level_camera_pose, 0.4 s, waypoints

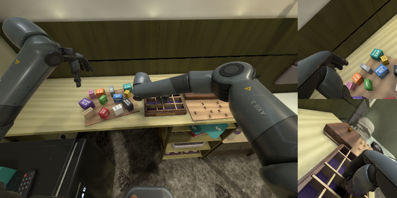R 83 511 466, 10 99 2, 98 -11 16, 0, tips 17 40 123, 24 55 124, 6 53 124, -14 43 56. L -296 292 421, 0 100 0, -2 0 -100, 96, tips 17 13 122, 29 -106 123, 6 -107 125, -18 -107 121. Base. Camera 559, 0 73 69, 100 0 0
R521628366510599502598489516000t500500500i500500500m500500500r500500500 L426573355500600500498500400096t500500500i500500500m500500500r500500500 B500500500

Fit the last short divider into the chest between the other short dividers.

R521631366510599502598489516000t505529486i499483492m500485492
